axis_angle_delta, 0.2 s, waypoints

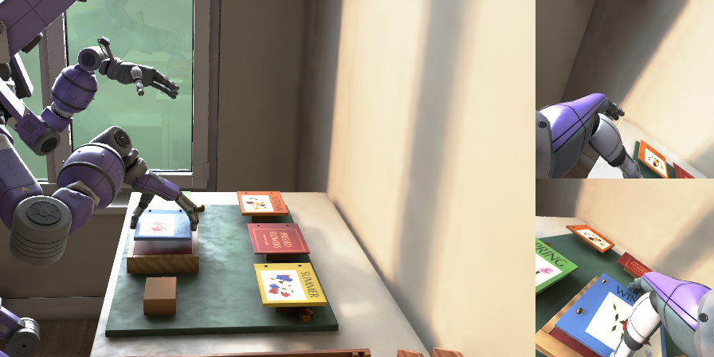R 453 -196 85, 5 2 -100, 99 -16 4, 96, tips 15 -22 117, 21 112 121, 4 111 123, -12 110 120. L 504 267 309, 39 -80 -45, -90 -44 0, 96, tips 15 12 123, 21 -106 124, 4 -106 125, -13 -107 122. Base. Camera 262 -1482 625, 30 90 -31, 95 -30 5

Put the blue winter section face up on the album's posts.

right position: 0.0 0.0 -0.3; thumb: -0.1 0.6 0.2; index: 0.0 -0.9 0.3; middle: 0.0 -0.3 0.1; ring: 0.1 -0.3 0.1
left position: 0.0 0.0 0.0
base: 0.0 0.0 0.0
